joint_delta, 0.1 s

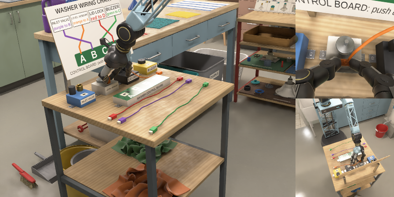R joints -16 61 -17 76 10 12 94, 1021 57 69, 57 -10 -82, -6 -99 9, 11, tips 0 -18 175, 30 103 173, 0 16 178, -30 97 176. Torso joints 580. Base. Camera 40 1140 619, 53 -74 -41, -82 -57 -5

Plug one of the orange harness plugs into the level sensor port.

R502501502498500502499489t500524489i500497501m500462479r500498501
